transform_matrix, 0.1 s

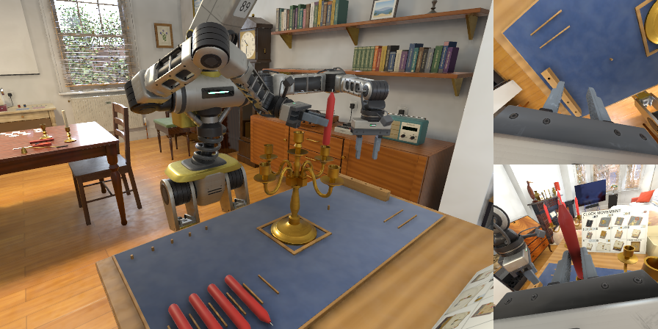R 405 182 1148, 92 34 -19, 36 -93 5, 19. L 425 377 1014, 0 0 -100, -67 -75 0, 43. Base. Camera 941 -453 1316, -78 52 -35, 56 83 -1
right matrix: 0.158 0.356 0.921 0.405 0.110 -0.933 0.342 0.182 0.981 0.047 -0.187 1.148; gripper: 0.019
left matrix: 0.747 -0.665 0.002 0.425 -0.665 -0.747 0.001 0.377 0.000 -0.002 -1.000 1.014; gripper: 0.043
base: 0.000 0.000 0.000

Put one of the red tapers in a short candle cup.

right matrix: 0.159 0.356 0.921 0.406 0.110 -0.933 0.342 0.183 0.981 0.047 -0.187 1.142; gripper: 0.016
left matrix: 0.747 -0.665 0.002 0.425 -0.665 -0.747 0.001 0.376 0.000 -0.002 -1.000 1.014
